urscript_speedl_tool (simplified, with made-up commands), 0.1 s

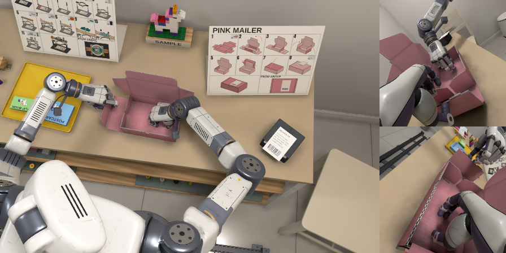R -111 1314 504, 1 100 0, -97 1 23, 30, tips 17 21 123, 23 65 124, 6 67 124, -10 42 58, -22 41 52. L -308 1251 549, 35 93 -4, -93 36 10, 24, tips 16 -20 106, 17 -74 107, 7 -44 74, -10 -40 66, -22 -39 60. Base. Camera 1330, 0 94 35, 100 0 0

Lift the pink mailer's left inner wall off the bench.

right: speedl(in_tool([0.000, 0.000, 0.000, 0.00, 0.00, 0.00]), a=5)
right: rq_move(213)
right: set_thumb([0.000, 0.000, 0.000])
right: set_index([0.000, 0.000, 0.000])
right: set_middle([0.000, 0.000, 0.000])
right: set_ring([0.000, 0.000, 0.000])
right: set_little([0.000, 0.000, 0.000])
left: speedl(in_tool([0.008, -0.138, -0.031, 0.19, 0.00, -0.01]), a=5)
left: rq_move(196)
left: set_thumb([0.000, 0.000, 0.000])
left: set_index([0.000, 0.000, 0.000])
left: set_middle([0.000, 0.000, 0.000])
left: set_ring([0.000, 0.000, 0.000])
left: set_little([0.000, 0.000, 0.000])
set_base([0.000, 0.000, 0.00])
